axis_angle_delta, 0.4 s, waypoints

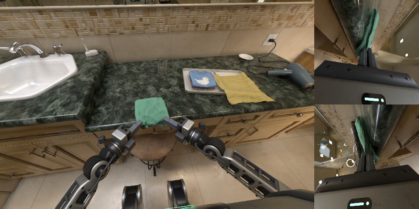R 387 -77 24, 73 67 -14, -10 -10 -99, 4. L 380 43 22, 78 -60 -14, 11 -9 99, 4. Base. Head -6 48. Camera 118 -8 433, 67 -7 -74, -10 -99 0

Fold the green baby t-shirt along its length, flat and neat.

right position: 0.0 0.0 -0.4; rotation: -0.36 0.90 -0.27 0.1; gripper: 0.3
left position: 0.0 0.1 -0.3; gripper: 0.3
base: 0.0 0.0 0.0
